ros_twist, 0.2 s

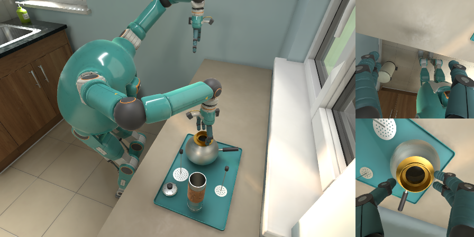R 536 -242 146, -2 1 -100, -34 94 1, 71, tips 0 -45 146, 12 44 147, -12 43 147. L 447 239 334, 0 0 -100, 0 -100 0, 126, tips 0 75 145, 12 -74 147, -12 -74 147. Base. Camera 516 -869 792, -11 74 -67, 99 15 0

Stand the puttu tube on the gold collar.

right_twist: {linear: {x: 0.001, y: -0.073, z: 0.127}, angular: {x: 0.00, y: 0.00, z: 0.00}}
right_gripper: {position: 0.078}
right_thumb: {thumb_x: 0.000, thumb_y: 0.000, thumb_z: 0.000}
right_index: {index_x: 0.000, index_y: 0.000, index_z: 0.000}
right_middle: {middle_x: 0.000, middle_y: 0.000, middle_z: 0.000}
left_twist: {linear: {x: 0.000, y: 0.000, z: 0.000}, angular: {x: 0.00, y: 0.00, z: 0.00}}
left_gripper: {position: 0.126}
left_thumb: {thumb_x: 0.000, thumb_y: 0.000, thumb_z: 0.000}
left_index: {index_x: 0.000, index_y: 0.000, index_z: 0.000}
left_middle: {middle_x: 0.000, middle_y: 0.000, middle_z: 0.000}
cmd_vel: {linear: {x: 0.000, y: 0.000}, angular: {z: 0.00}}
